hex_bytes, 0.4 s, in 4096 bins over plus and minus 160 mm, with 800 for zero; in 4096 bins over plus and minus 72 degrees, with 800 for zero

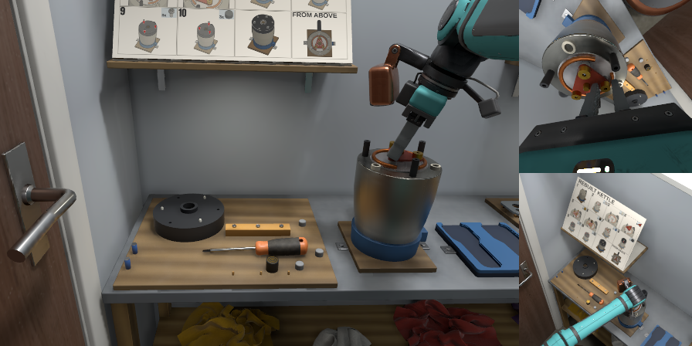R 252 225 626, -30 94 17, -48 1 -88, 23. Base. Camera 451, 1 41 91, 100 -3 0

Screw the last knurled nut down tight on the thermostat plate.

7F27D780463F7FB346CB8800800800
